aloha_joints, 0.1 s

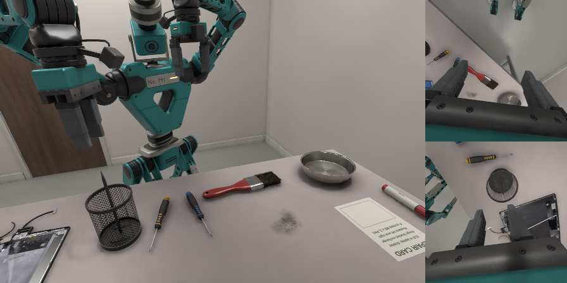R joints -16 134 15 91 -48 84 -33, 419 -398 231, 0 0 -100, 70 -72 0, 40. L joints 133 4 -92 81 -47 97 -101, 343 -56 308, 0 0 -100, 0 100 0, 94. Torso joints 141. Camera 846 -504 369, -64 65 -41, 73 68 -7
[2.325, 0.068, -1.612, 1.414, -0.826, 1.692, -1.762, 1.00, -0.283, 2.335, 0.259, 1.596, -0.839, 1.463, -0.571, 0.42, 0.141]

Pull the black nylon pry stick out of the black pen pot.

[2.326, 0.067, -1.612, 1.411, -0.826, 1.694, -1.763, 1.00, -0.330, 2.339, 0.266, 1.573, -0.842, 1.436, -0.259, 0.42, 0.140]
